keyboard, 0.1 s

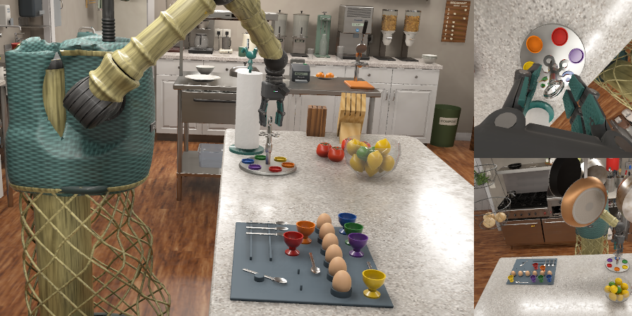R 146 477 2174, -2 100 2, -96 -2 -28, 50. Base. Camera 665, 1 28 96, 100 -4 0

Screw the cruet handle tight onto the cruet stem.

> q12
